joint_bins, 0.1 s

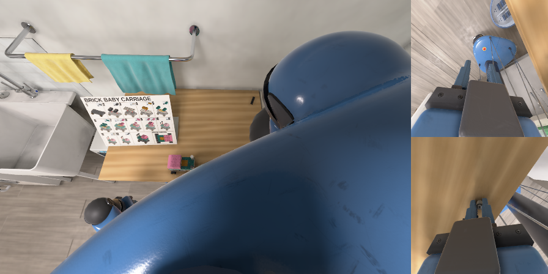R joints -24 -50 132 -8 -86 120, 124 -231 22, -1 -16 -99, -100 7 0, 15. L joints 6 -26 135 0 -109 -6, 265 234 91, 0 0 -100, 0 -100 0, 40. Torso joints 831. Base. Head -38 66. Camera 77 -37 825, 32 -25 -91, -62 -78 0

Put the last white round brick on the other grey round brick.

127 127 137 128 120 127 1 128 128 128 128 128 128 110 128 128 128 128 128 128
